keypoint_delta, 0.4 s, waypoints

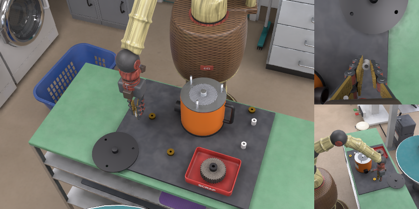R -162 1183 926, 0 100 -1, -92 0 38, 16. Base. Camera 2124, -5 78 63, 100 7 0

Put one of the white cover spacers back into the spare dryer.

R524357505485500508515500495
